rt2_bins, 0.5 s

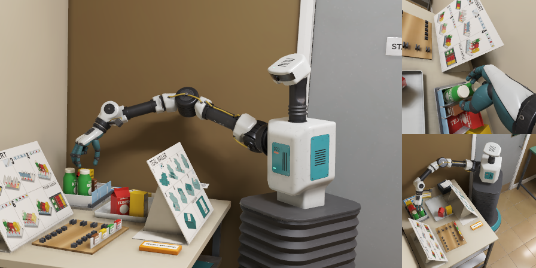R 542 -598 1034, 0 -4 -100, 100 1 0, 54, tips 14 12 124, 24 82 125, 6 81 125, -10 40 66, -22 39 60. Base. Camera 1442 1333 1470, -59 -79 -14, -80 59 5

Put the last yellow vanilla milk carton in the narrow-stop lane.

0 110 142 146 122 136 200 110 128 128 128 128 128 128 128 128 128 128 128 128 128 128 128 128 128 128
